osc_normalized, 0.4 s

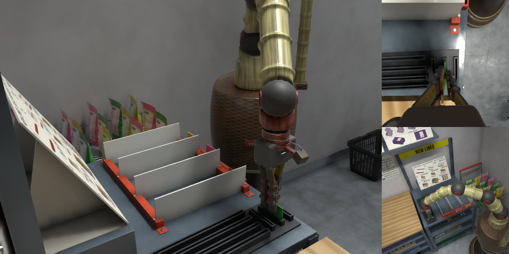R 716 46 55, -1 1 -100, -68 74 1, 3. Base. Camera 1493 -22 600, -90 -15 -40, -15 99 -3

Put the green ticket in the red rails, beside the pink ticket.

[0.001, 0.004, 0.117, 0.000, 0.000, 0.000, 1.00, 0.000, 0.000, 0.000]
